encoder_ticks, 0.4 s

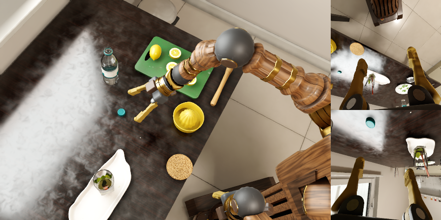R joints 120 28 -27 101 -56 48 36, 511 -495 170, 76 6 -65, 5 99 15, 100. L joints 110 2 73 102 106 71 -86, 359 -61 264, 0 0 -100, 0 100 0, 100. Torso joints 459. Camera 643 -19 1222, -20 -37 -91, -96 27 10
3418,2366,1743,3196,1408,2589,2459,100,3297,2076,2878,3206,3256,2857,1067,100,459

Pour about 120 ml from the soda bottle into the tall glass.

3305,2512,1833,3070,1716,2605,2237,100,3297,2075,2878,3205,3257,2857,1066,100,459
